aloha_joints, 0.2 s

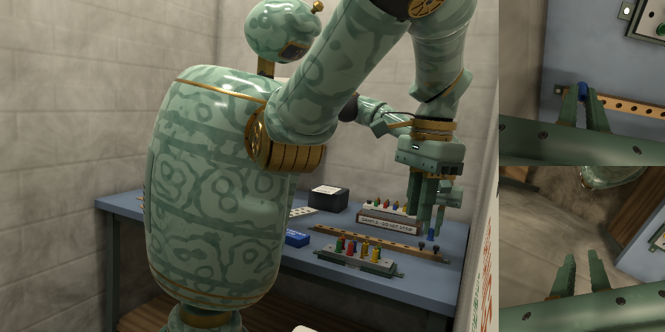R joints 11 128 14 142 148 -81 72, 314 -288 1030, -1 0 -100, -1 100 0, 19. L joints 114 0 -118 67 137 -83 131, 563 -8 893, 1 0 -100, -74 67 0, 12. Torso joints 254. Base. Camera -96 -852 1203, 20 96 -18, 98 -19 7
[1.990, -0.001, -2.059, 1.165, 2.397, -1.456, 2.295, 0.11, 0.195, 2.241, 0.242, 2.475, 2.587, -1.408, 1.262, 0.18, 0.254, 0.000, 0.000, 0.000]

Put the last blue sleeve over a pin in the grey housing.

[2.082, 0.040, -2.071, 1.369, 2.402, -1.408, 2.400, 0.00, 0.193, 2.242, 0.243, 2.475, 2.586, -1.407, 1.262, 0.18, 0.254, 0.000, 0.000, 0.000]
